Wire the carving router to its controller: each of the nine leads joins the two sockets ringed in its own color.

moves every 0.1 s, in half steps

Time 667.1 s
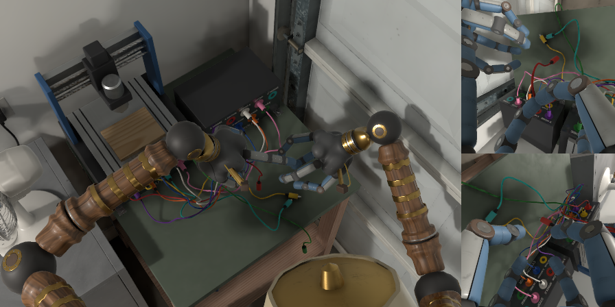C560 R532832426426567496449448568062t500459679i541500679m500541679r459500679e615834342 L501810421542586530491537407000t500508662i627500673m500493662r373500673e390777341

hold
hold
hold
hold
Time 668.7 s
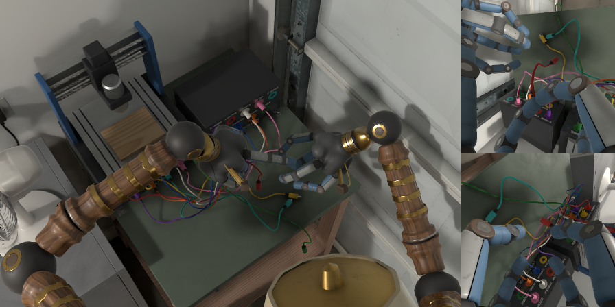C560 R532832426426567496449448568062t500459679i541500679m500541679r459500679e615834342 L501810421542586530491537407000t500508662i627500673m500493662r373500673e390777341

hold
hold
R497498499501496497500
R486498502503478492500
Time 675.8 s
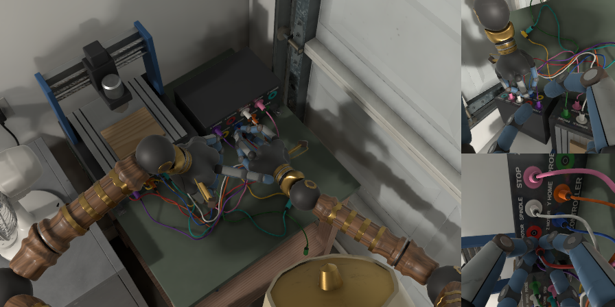C560 R500849466443519580451570448008t500487678i515500678m500515678r488500678e622830344 L484811415541586531480541411032t500526663i646500657m500474663r354500657e380778327

hold
hold
hold
R502500499
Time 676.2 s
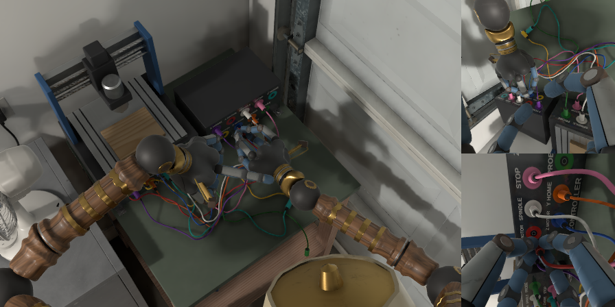C560 R500849466443519580450569448008t500487678i515500678m500515678r488500678e621830344 L484811415541586531480541411032t500526663i646500657m500474663r354500657e380778327

hold
hold
hold
hold
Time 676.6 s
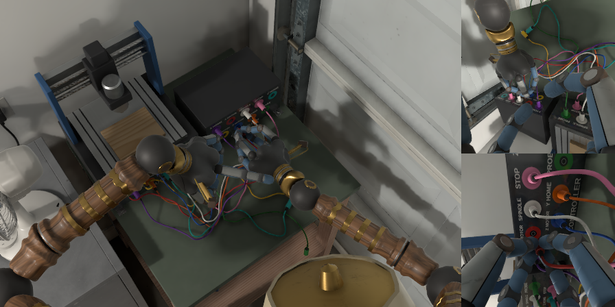C560 R500850466443519580450569448008t500487678i515500678m500515678r488500678e621830344 L484811415541586531480541411032t500526663i646500657m500474663r354500657e380778327

R493498510
R485496520
R483496525
R483498525
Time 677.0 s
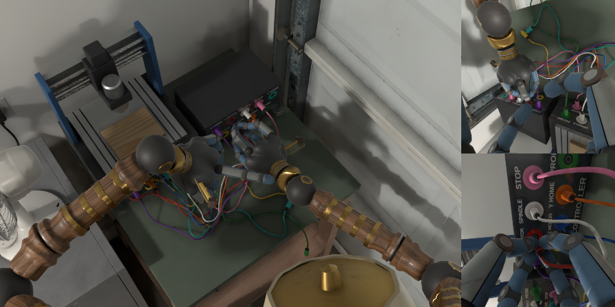C560 R497849470443519580450569448008t500487678i515500678m500515678r488500678e618829347 L484811415541586531480541411032t500526663i646500657m500474663r354500657e380778327

R485498520
R489496516
R496496511
hold
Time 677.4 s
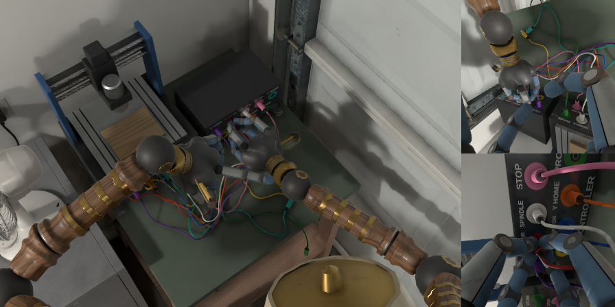C560 R495849473443519580450569448008t500487678i515500677m500515678r488500678e615827350 L485811415541586531480542411032t500526663i646500657m500474663r354500657e380778327

hold
R497500508
R496500511
R493500514
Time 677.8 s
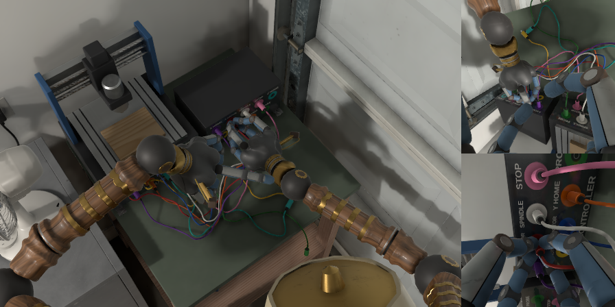C560 R494849474443519580450569448008t500487678i515500677m500515678r488500678e614827350 L485811415541586531480541411032t500526663i646500657m500474663r354500657e380778327

R491502515
R489500516497500497500
R488500523494500496500
R487502525499494498500
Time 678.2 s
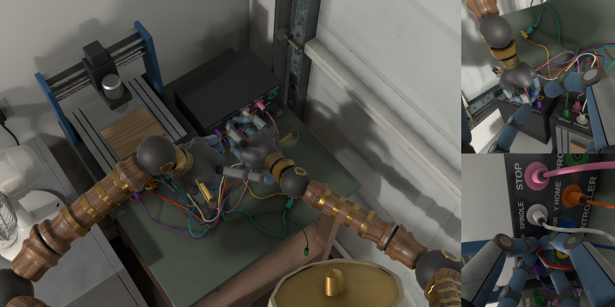C560 R494849474443522579452569446008t500488678i515500677m500515678r488501678e614824353 L485811415541586531480542411032t500526663i646500657m500474663r354500657e380779328

R488506527506490504500
R485506526510498509500
R484508522510510509500
R481506521503516501500
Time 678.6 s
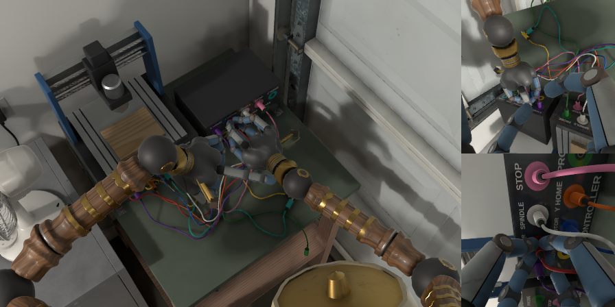C560 R494849475441514579449569449007t500488677i515500677m500515677r488501678e611830348 L485811415541586531480541411032t500526663i646500657m500474663r354500657e380779328

R481502521495516493500
R482502523495504493500
R485504526497494499500
R487504525500492500500m500471481
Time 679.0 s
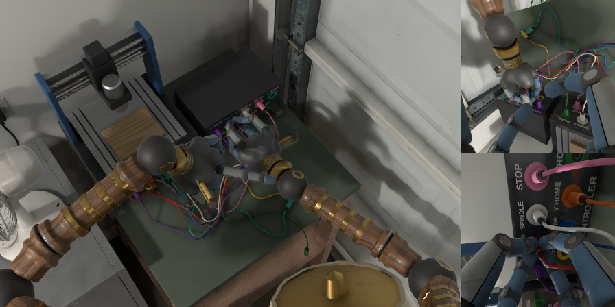C560 R494849475444518581449569449007t500488678i515500677m500515677r488501677e611829350 L485811415541586531480542411032t500526663i646500657m500474663r354500657e380779328

hold
hold
R493502510
R502500499
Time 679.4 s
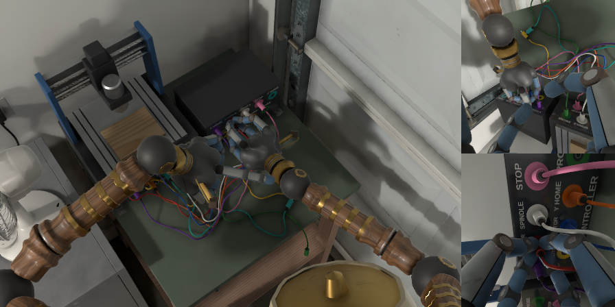C560 R494849474442518580450569448008t500488678i515500677m500515677r488501678e612828350 L485811415541586531480541411032t500526663i646500657m500474663r354500657e380779328

R503500497
hold
hold
hold
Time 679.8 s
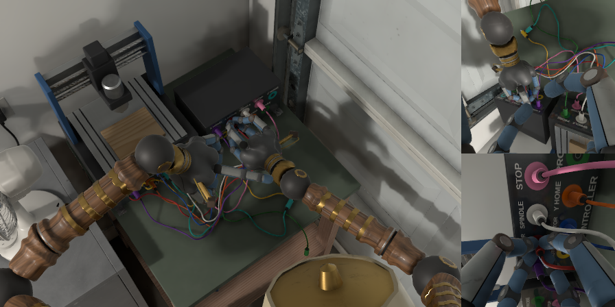C560 R494849474442518580450569448008t500487678i515500677m500515677r488500678e613828350 L484811415541586531481541411032t500526663i646500657m500474663r354500657e379779327

R494500507
R490502513i471500481m500471481r529500479
Rt500514491i478500487m500479487r521500486
R495502509t500502497i493500496m500493496r505499495
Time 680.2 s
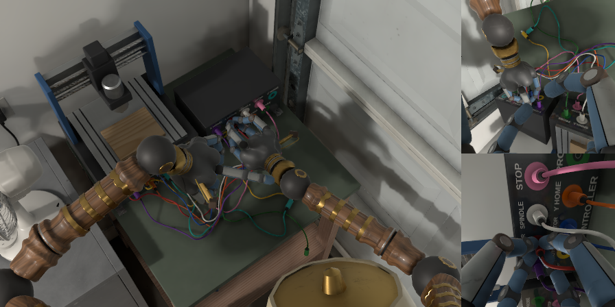C560 R494849474442518580450569448008t500487678i515500677m500515677r488501678e613828350 L485811415541586531480542411032t500526663i646500657m500474663r354500657e380778327

R500500504t500493500i504500501m500504501r493499500
R502500499t500492501i506500502m500506502r492500501
R504498498t500493502i506501502m501507502r492500502
R506496493m501506502
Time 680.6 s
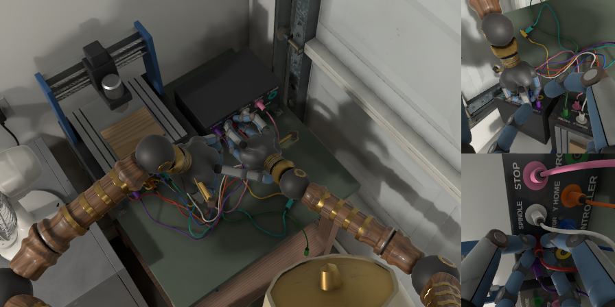C560 R494850475442519580450569448018t500482677i520500678m499519678r481500678e613828350 L484812415541586531481541411032t500526663i646500657m500474663r354500657e380778327

R516486478498502501500t500495503i501500501
R530478458i499500500r499500501
R540468452495506504500t500501500r501500500
R543460455490510507500m500499500e537510470 L505504498499500503500t500497500m500503500
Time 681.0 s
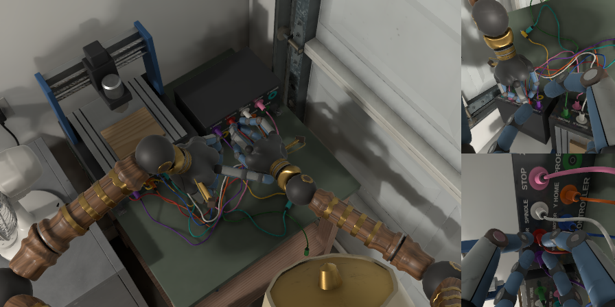C560 R499846468444519581448567448026t500477680i521500679m500523679r478500679e620829346 L484811415541586531480541411032t500526663i646500657m500474663r354500657e380778327

R548456461485514511500e532508473 L517532499492504512500t500495500m500505500
R559454470480520515500t500498500i503500500m500501500r498500500 L529562502484506524500t500495500m500505500
R573458483473526518500t500492500i508500500m500507500r492500500 L537576504481508530500t500495500m500505500
R586466491468532521500t500487500i514500500m500513500r487500500 L538576501479508531500t500495500m500505500
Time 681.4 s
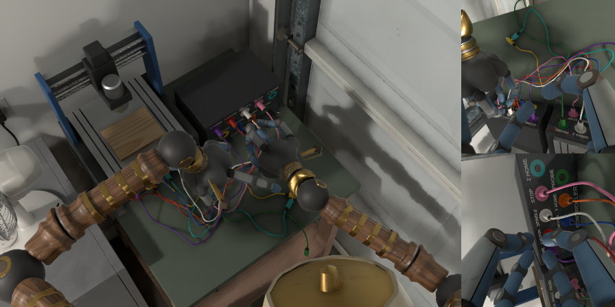C560 R512837461454527585434553447029t500476679i523500679m500524679r477500679e627831339 L489823415529593521471529409021t500520663i646500657m500479663r354500657e387775338

R593472498467534523500t500484499i517500500m500516499r483500500 L535574500481506530500t500498499i499500501m500504498r501500501e566480576
R596476499465536524500i513500500m500513499 L530574500483506527500t500498500i500500501m500502500r500500501e567482569
R599476502465536524500m500508500 L528574499486506524500t500498499i499500501m500503498r501500501
R600476504465536524500t500498500 L526572499489504520500t500495497i495500504m500507496r505500504
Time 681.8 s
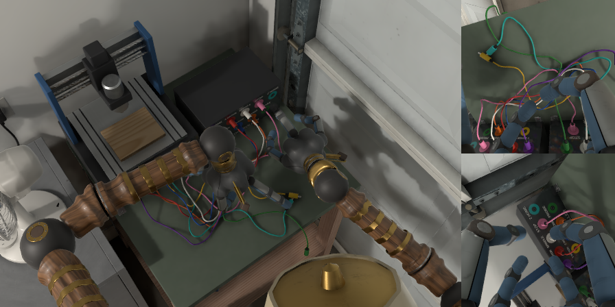C560 R533832461470542586414526457060t500460678i539500679m500540678r461500679e629833335 L495841415510599507463510408014t500517663i646500658m500483662r354500658e401772353

R600478504463536525500 L523570498489504516500t500500501i500500499m500500501r500500499
R593478503467534523500 L519566498490504513500t500502501i505500496m500498502r495500496
R557486501480522513500 L510540498495502509500i508500493r497500497
R519494498491508504500 Li505500496r497500497
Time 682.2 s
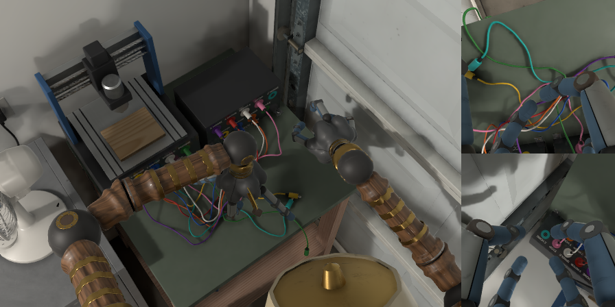C560 R551829462480556580404504474062t500460679i540500679m500541679r460500679e630832336 L499854415500600499460499408013t500517663i644500660m500484663r358500662e411776358

L499496498i503500497r495500496
Lr491500492
Lr492500493
R502498499 Lr496500497
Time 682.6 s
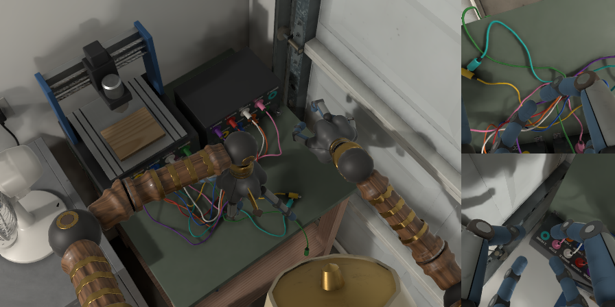C560 R551829462481557580403503474062t500460679i540500679m500541679r460500679e630831337 L499854415500600500460500408014t500517663i646500657m500484663r354500658e411776359

hold
R502496499
hold
hold
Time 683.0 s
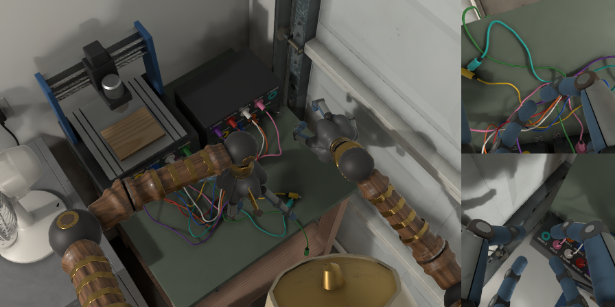C560 R552828462481557580403503474062t500460679i540500679m500541679r460500679e630831337 L499854415500600500460500408014t500517663i646500657m500484663r354500657e411776359

hold
L500524500t500501500m500499500e507508501
L498550501e508520499
L498560501e509528496
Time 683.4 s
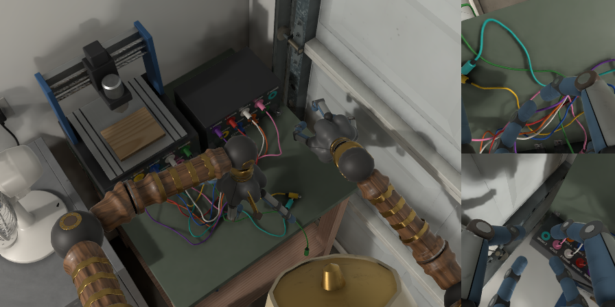C560 R552828462481557580403503474062t500460679i540500679m500541679r460500679e630831337 L499861416500600500460500408015t500518663i647500657m500483663r354500657e412778358

L498554501
L500546500
L499540498502502499500
L499534498
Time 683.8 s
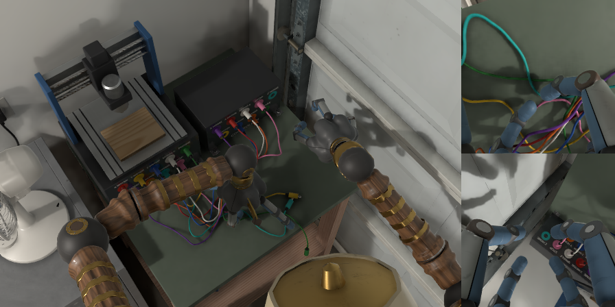C560 R552828462481557580403503474062t500460679i540500679m500541679r460500679e630831337 L499871416500600500459500409016t500518663i647500657m500483663r354500657e414784357

L499526498
L499514498
hold
Lt500498501m500502501
Lt500496501m500504501
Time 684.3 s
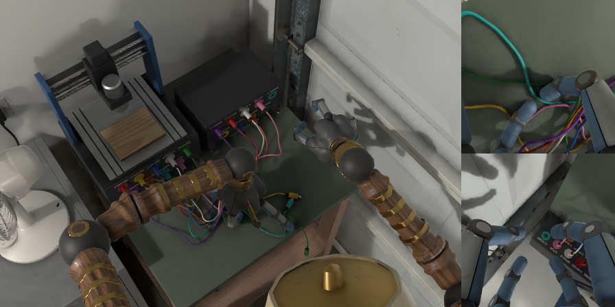C560 R552828462481557580403503474062t500460679i540500679m500541679r460500679e630831337 L499874416500600500459500409014t500517662i647500657m500483662r354500657e414786356

Lt500496501
Lt500496500m500505500
Lt500495500m500505500
hold
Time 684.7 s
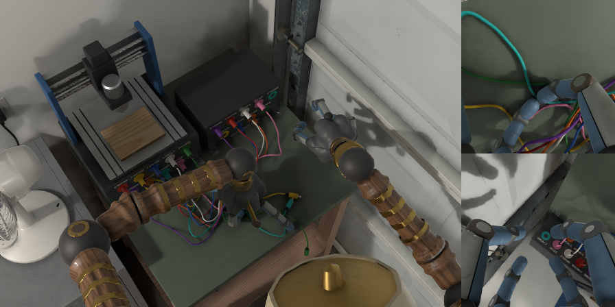C560 R552828462481557580403503474062t500460679i540500679m500541679r460500679e630831337 L499874416500600500459500409002t500511662i647500657m500489662r354500657e414786356

Lt500496501m500504501
Lt500496501m500504501
Lt500495500m500505501
Lt500499499i499500501m500502499
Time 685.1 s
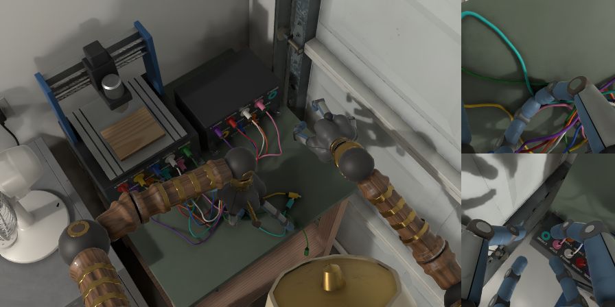C560 R552828462481557580403503474062t500460679i540500679m500541679r460500679e630831337 L499873416500600500459501409000t500508664i647500657m500492664r354500657e414786357

Lt500496496i497500503m500507495r503500503
Lt500492494i493500506m500512491r507500506
Lt500490493i493500506m500514489r507500506
Li492500506r508500506
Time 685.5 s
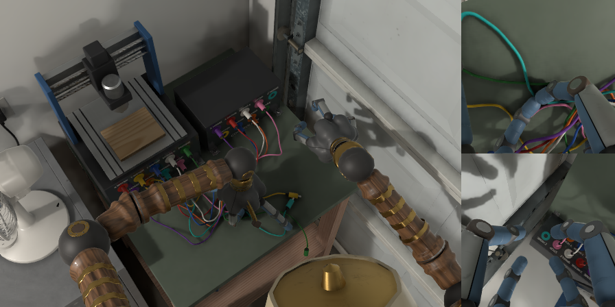C560 R552828462481557580403503474062t500460679i540500679m500541679r460500679e630831337 L499874416500600500459500409000t500508664i641500662m500491664r358500661e414786357

Li492500506r508500506
Li492500506r508500506
Li492500506r508500506
hold
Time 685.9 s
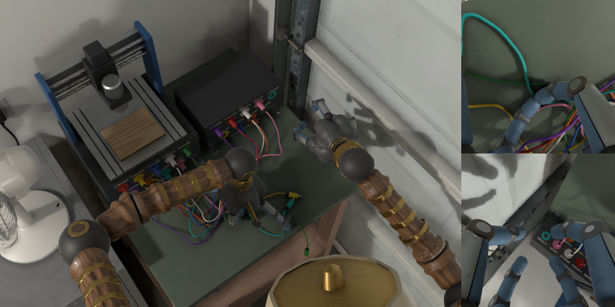C560 R552828462481557580403503474062t500460679i540500679m500541679r460500679e630831337 L499873416500600500459500409000t500508664i638500665m500491664r360500663e414786357

L499490498
L499468498i492500506e499480507
L498446496i492500505r508500506e492470508
L498428496501498497500i494500504r508500505e486468504
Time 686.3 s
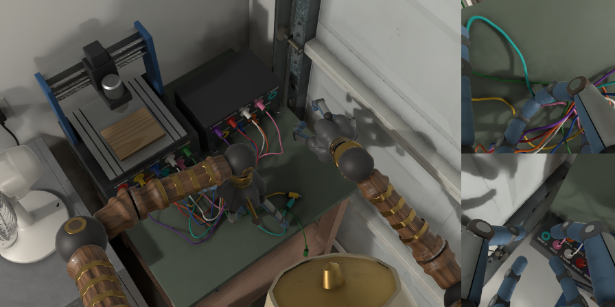C560 R552828462481557580403503474062t500460679i540500679m500541679r460500679e630831337 L498867416500600500459500409000t500508664i630500670m500491664r368500668e413782357

L498416496504496494500r508500505e477468497
L495408498508494488500i496500502r508500505e467470489
L493406499510492483500i498500501r507500504
L490404498514490478500i498500501
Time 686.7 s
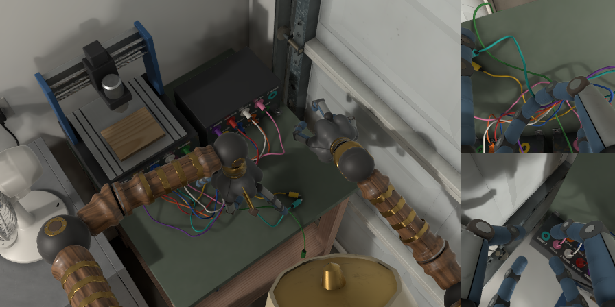C560 R552828462481557580403503474062t500460679i540500679m500541679r460500679e630831337 L498848416509599506464509407000t500508664i624500674m500491664r377500674e405776354

L490406498516488476500i497500501
L490412498516488476500r502500501e451498458
L492422497516490478500i497500501r502500501e456498460
L495436498513492481500i496500502
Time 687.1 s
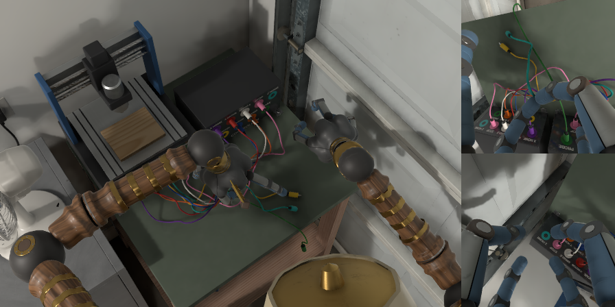C560 R552828462481557580403503474062t500460679i540500679m500541679r460500679e630831337 L496829417525595520475526407000t500508664i621500675m500491664r380500676e393775345

L499450498511494484500i495500502
L499464498508494488500r501500500
R493500488488504507500 L499472498505496491500
R482500473469508518500 L501476497504496494500r501500500
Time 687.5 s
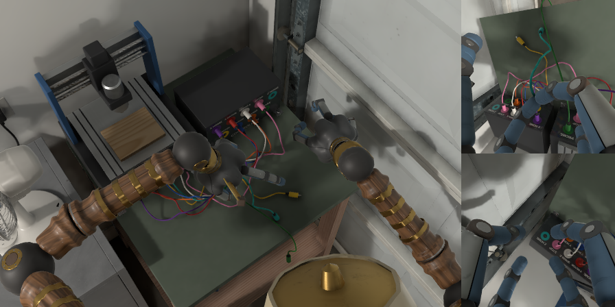C560 R551828461480560578403500475062t500460679i540500679m500541679r460500679e630831338 L496820417533591527482534408000t500508664i616500677m500491664r382500676e389777340

R475500463456510524500 L501478497506496493500r503500501
R473500459452510525500 L498478496506498493500
R473500459450508526500 L498476496504498494500e492500491
R474500461450508526500 L501476497504498494500e493496494
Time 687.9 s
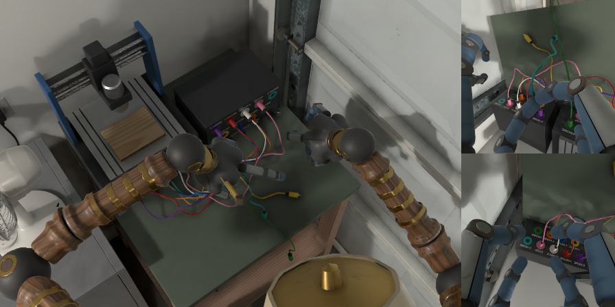C560 R545829453472578556404475487062t500460679i541500679m500541679r460500679e626826346 L496815417536588531486538408000t500508664i616500677m500491664r384500677e387777337

R474502461450510526500 L501472497504498494500
R474502461451510528500 L501466497504498494500
R474500461451510528500 L501458497503498497500
R475502458450510526500 L501450497
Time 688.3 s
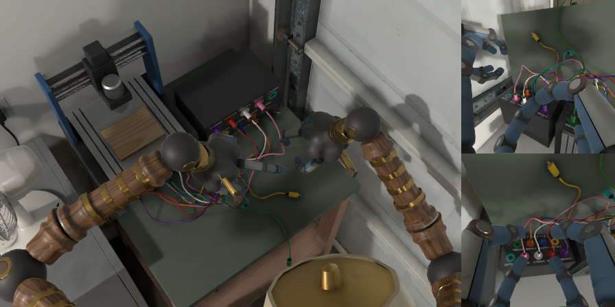C560 R539830444458586528411454508062t500460679i541500679m500541679r460500679e621824351 L496808417539586534489541409000t500508664i616500677m500491664r385500677e386776337

R476504460451508528500e482492514 L501442497
R477506462451508528500 L502438499
R477506462451510528500 L503454497e500472511
R476506460453510527500 L503480497e500490504
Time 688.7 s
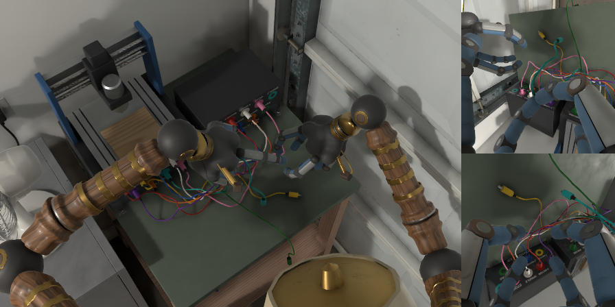C560 R533832434441581501424444533062t500460679i541500679m500541679r460500679e617824353 L496797417539586533489540409000t500508664i616500677m500491664r385500677e386769339

R473506459453508527500 L501494497501500497500e500500500
R473506459453508527500
R483504470465506520500
R494502485484502509500
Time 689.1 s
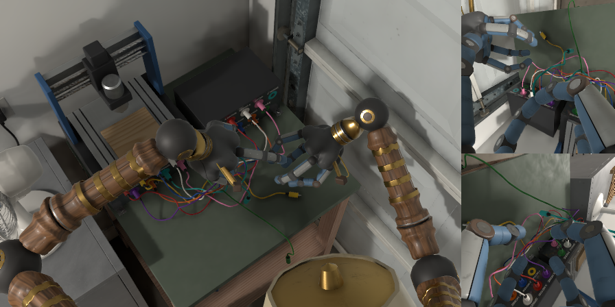C560 R527832426427565481437446555062t500460679i541500679m500541679r460500679e612828350 L496796417540585534489541409000t500508664i616500677m500491664r385500677e385769339

hold
R502498499500500500500
hold
hold
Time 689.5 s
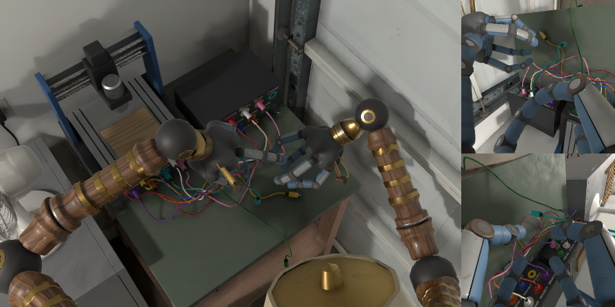C560 R526833426426564480438446557062t500460679i541500679m500541679r460500679e612828350 L496796417540585534489541409000t500508664i616500677m500491664r385500677e385769339

hold
hold
hold
hold
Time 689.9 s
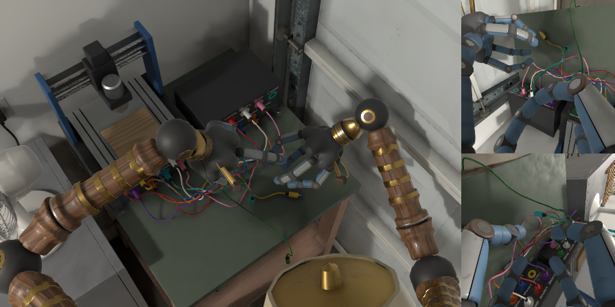C560 R526833426426565480437446556062t500460679i541500679m500541679r460500679e612828350 L496796417540585534489541409000t500508664i616500677m500491664r385500677e385769339

hold
hold
hold
hold
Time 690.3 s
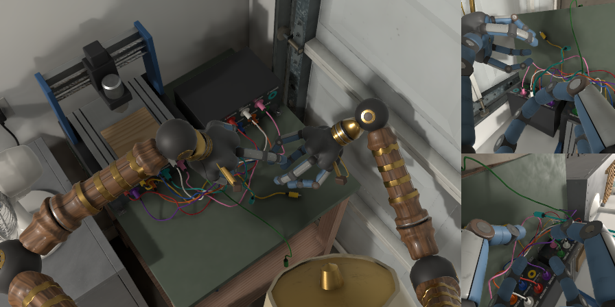C560 R526833426426565480437446556062t500460679i541500679m500541679r460500679e612828350 L496796417540585534489541409000t500508664i616500677m500491664r385500677e385769339

hold
hold
hold
R500486496 L502488499
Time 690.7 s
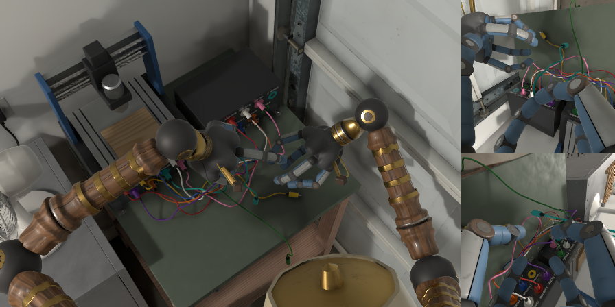C560 R526833426426565480437446556062t500460679i541500679m500541679r460500679e612828350 L496796417540585534489541409000t500508664i616500677m500491664r385500677e385769339

R499476492 L502478499
R498470490 L501474497
R498472490 L503476497
R499472492 L503476497
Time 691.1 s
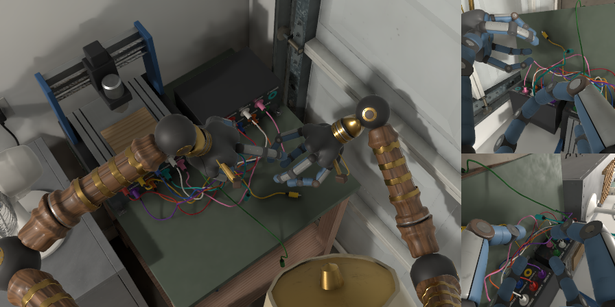C560 R526827425426565480437446556062t500460679i541500679m500541679r460500679e612827351 L496791417540585534489541409000t500508664i616500677m500491664r385500677e386766340

R499474492 L501476497
R499484494 L499474498
L501476497
hold
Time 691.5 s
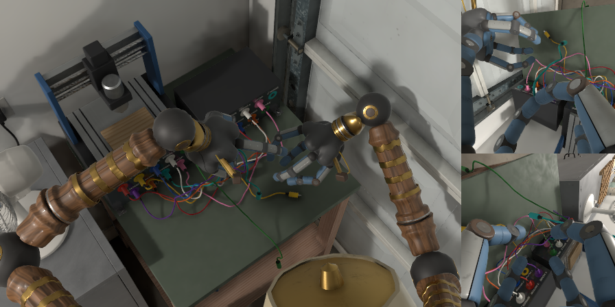C560 R526824424426565480437446556062t500460679i541500679m500541679r460500679e612826352 L496786417540585534489541409000t500508664i616500677m500491664r385500677e386763341

L501494497
hold
hold
hold
